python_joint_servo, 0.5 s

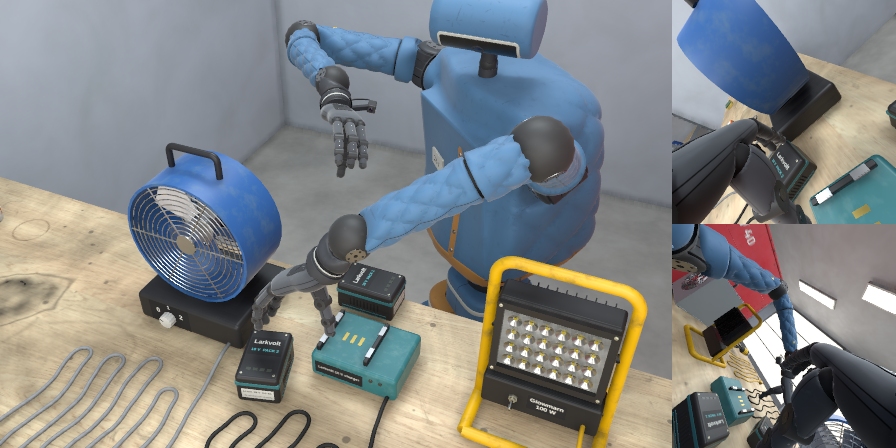R joints 107 36 -86 126 -121 20 -150, 410 86 237, 29 62 -73, -2 77 64, 96, tips 17 -11 122, 29 104 124, 6 105 125, -18 105 121. L joints -29 141 16 95 -31 26 140, 589 328 109, 6 13 -99, -74 67 4, 96, tips 16 11 122, 29 -105 124, 6 -105 125, -18 -105 121. Torso joints 307. Camera 778 1162 943, -24 -77 -60, -95 32 -3
right.servo_j([1.864, 0.622, -1.509, 2.195, -2.120, 0.345, -2.612])
right.gripper.move(0.096)
right.move_thumb(0.017, -0.011, 0.122)
right.move_index(0.029, 0.104, 0.124)
right.move_middle(0.006, 0.105, 0.125)
right.move_ring(-0.018, 0.105, 0.121)
left.servo_j([-0.511, 2.466, 0.274, 1.662, -0.540, 0.460, 2.448])
left.gripper.move(0.096)
left.move_thumb(0.016, 0.011, 0.122)
left.move_index(0.029, -0.105, 0.124)
left.move_middle(0.006, -0.105, 0.125)
left.move_ring(-0.018, -0.105, 0.121)
torso.move(0.307)

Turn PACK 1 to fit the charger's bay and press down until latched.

right.servo_j([1.866, 0.621, -1.511, 2.193, -2.118, 0.344, -2.614])
right.move_thumb(0.017, -0.012, 0.122)
right.move_index(0.029, 0.104, 0.123)
left.servo_j([-0.355, 2.348, 0.429, 1.926, -0.838, 0.789, 2.217])
left.move_middle(0.006, -0.106, 0.125)
